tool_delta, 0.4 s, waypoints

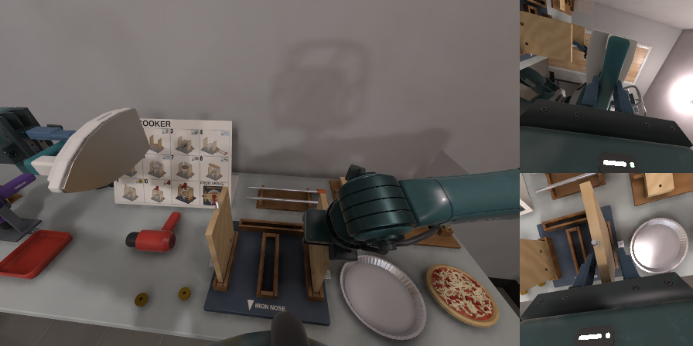R 130 351 235, 5 91 42, 99 0 -11, 40. L -319 175 303, 99 0 -11, 0 -100 0, 26. Base. Camera 1296, 0 61 79, 100 0 0

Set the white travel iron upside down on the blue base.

R525500446504499501500 L500502502499500500475
